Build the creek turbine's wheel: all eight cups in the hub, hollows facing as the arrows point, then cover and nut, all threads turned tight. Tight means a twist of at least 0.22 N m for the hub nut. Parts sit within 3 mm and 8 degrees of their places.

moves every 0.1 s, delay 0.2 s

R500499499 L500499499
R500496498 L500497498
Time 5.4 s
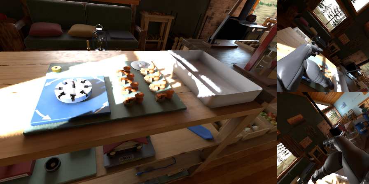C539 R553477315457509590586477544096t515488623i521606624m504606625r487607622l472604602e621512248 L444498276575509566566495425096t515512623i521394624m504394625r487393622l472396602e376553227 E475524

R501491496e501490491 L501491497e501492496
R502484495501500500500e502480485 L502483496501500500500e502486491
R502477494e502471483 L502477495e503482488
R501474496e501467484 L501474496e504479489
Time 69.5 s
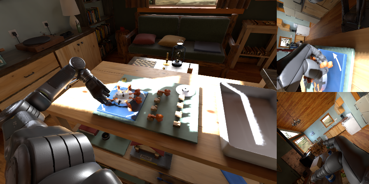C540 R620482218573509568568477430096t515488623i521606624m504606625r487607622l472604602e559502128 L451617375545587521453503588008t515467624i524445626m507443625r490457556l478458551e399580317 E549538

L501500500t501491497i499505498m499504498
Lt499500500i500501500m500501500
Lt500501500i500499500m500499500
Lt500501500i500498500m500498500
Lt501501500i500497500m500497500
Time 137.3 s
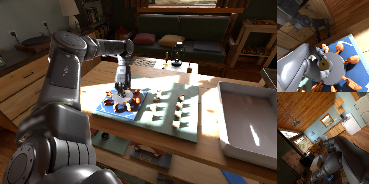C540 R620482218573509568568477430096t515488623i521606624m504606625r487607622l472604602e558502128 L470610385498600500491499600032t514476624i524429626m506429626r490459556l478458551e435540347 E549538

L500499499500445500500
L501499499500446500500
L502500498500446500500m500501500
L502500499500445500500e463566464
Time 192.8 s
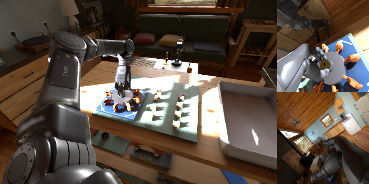C540 R619482218573509568568477430096t515488623i521606624m504606625r487607622l472604602e557501128 L470610385501600500518500598026t516473624i525431625m505434625r490457556l478458551e440539348 E549538

L499499500500510500500
L499499500500509500500e504494499
L499499500500507501500
L499499500500506501500
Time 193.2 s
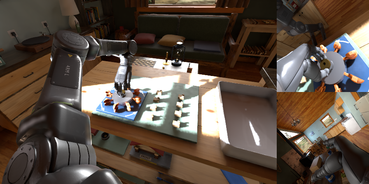C540 R619482218573509568568477430096t515488623i521606624m504606625r487607622l472604602e557501128 L470610385501600500530500595026t516473624i525431625m504434625r490457556l478458551e442538348 E549538

hold
L498499500500504500500
L498499500500504500500t494474490i496518494
L498499500501504500500e502495500
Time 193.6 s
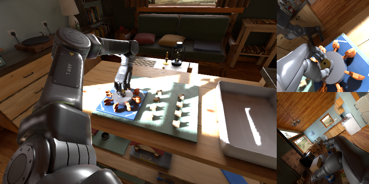C540 R619481218573509568568477430096t515488623i521606624m504606625r487607622l472604602e557501128 L471610385500600500535500594026t517473624i525430625m504434625r490457556l478458551e443537348 E549538

L498499500501504500500
L498499500500505501500
L498499500500505501500t492474490
L499499500500504500500
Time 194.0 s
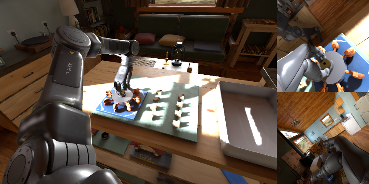C540 R619481218573509568568477430096t515488623i521606624m504606625r487607622l472604602e557501128 L470610385501600500539500592026t517473624i524430625m504434625r490457556l478458551e444535348 E549538

L501499500500504499500i499515496m501513495
L502499499500504500500
L502499499501506501500
L502499499500508500500
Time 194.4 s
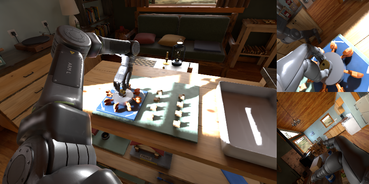C540 R619481218573509568568476430096t515488623i521606624m504606625r487607622l472604602e558501128 L470610385500600500544500590026t514474624i523433624m506432625r490457556l478458551e444535348 E549538

L502499499500506500500
hold
hold
L502499499500498500500t497486496i499507498m500507497
